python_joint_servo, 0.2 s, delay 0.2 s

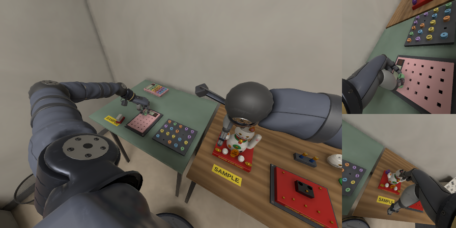R joints 107 5 -90 110 -110 95 -76, 433 85 270, 0 0 -100, 100 0 0, 96, tips 15 -12 123, 21 106 124, 4 106 125, -13 107 122, -28 104 102. L joints 56 89 -84 75 141 -45 -77, 433 580 44, 2 -2 -100, -83 55 -3, 5, tips 15 -32 124, 16 -60 125, 7 -45 63, -11 -43 55, -22 -42 51. Torso joints 686. Base. Camera 111 56 601, 53 49 -69, 67 -74 0
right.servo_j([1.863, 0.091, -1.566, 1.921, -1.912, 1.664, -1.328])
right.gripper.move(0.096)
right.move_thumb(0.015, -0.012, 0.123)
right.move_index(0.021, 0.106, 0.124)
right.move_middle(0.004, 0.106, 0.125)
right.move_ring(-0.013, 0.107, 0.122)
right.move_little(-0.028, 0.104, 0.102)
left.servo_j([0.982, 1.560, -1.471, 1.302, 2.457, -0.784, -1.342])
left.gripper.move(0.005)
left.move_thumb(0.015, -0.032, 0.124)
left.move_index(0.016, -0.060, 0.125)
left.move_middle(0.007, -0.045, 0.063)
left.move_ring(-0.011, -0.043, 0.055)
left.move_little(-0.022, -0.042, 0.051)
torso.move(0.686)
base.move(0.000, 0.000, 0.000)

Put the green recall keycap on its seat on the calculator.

right.servo_j([1.863, 0.091, -1.566, 1.922, -1.911, 1.665, -1.328])
left.servo_j([0.971, 1.551, -1.476, 1.293, 2.472, -0.773, -1.358])
left.gripper.move(0.000)
left.move_thumb(0.016, -0.045, 0.120)
left.move_index(0.018, -0.046, 0.120)
left.move_middle(0.006, -0.045, 0.063)
left.move_ring(-0.011, -0.044, 0.055)
left.move_little(-0.022, -0.041, 0.051)
